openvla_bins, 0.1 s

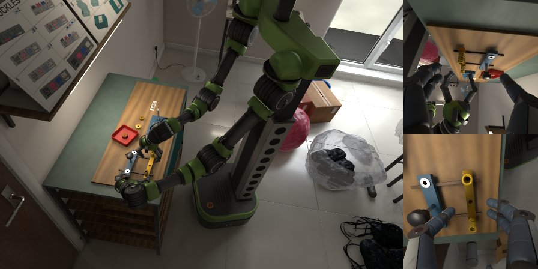R -263 115 1318, -11 63 77, 98 18 -1, 57, tips 0 -38 146, 12 36 147, -12 37 147. L -312 200 1199, 2 -10 100, -98 -18 0, 107, tips 0 63 145, 12 -61 146, -12 -61 147. Base. Camera 2082, 11 -64 -76

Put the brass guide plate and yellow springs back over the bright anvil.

128 128 128 128 128 127 117 128 128 128 128 128 128 128 128 128 128 128 128 128 128 128 216 128 128 128 128 128 128 128 128 128 128 128 128
